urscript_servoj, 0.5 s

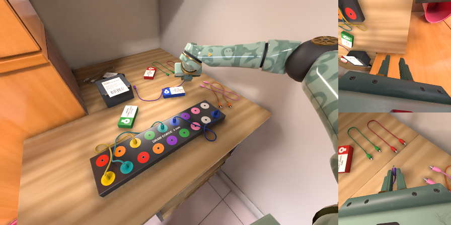R joints 116 41 -107 86 -144 75 54, 736 -294 36, 61 -20 -77, -30 -95 1, 11. L joints 114 72 -64 142 129 -120 110, 452 273 168, 49 0 -87, 0 100 0, 26. Torso joints 153. Base. Head -20 47. Camera 232 -28 382, 64 -24 -73, -34 -94 0
servoj([2.0206, 0.7197, -1.8681, 1.5081, -2.5052, 1.3003, 0.9392]) # right
rq_move(230) # right
servoj([1.9898, 1.2528, -1.1185, 2.4862, 2.2501, -2.0980, 1.9171]) # left
rq_move(195) # left
set_torso([0.153])
set_base([0.000, 0.000, 0.0000])
set_head([-0.3509, 0.8161])

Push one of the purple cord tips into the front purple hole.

servoj([2.2154, 0.7728, -1.8167, 1.6570, -2.1444, 1.4967, 0.4873]) # right
rq_move(255) # right
servoj([1.9887, 1.2534, -1.1184, 2.4864, 2.2490, -2.0971, 1.9161]) # left
set_base([0.000, 0.000, 0.0003])
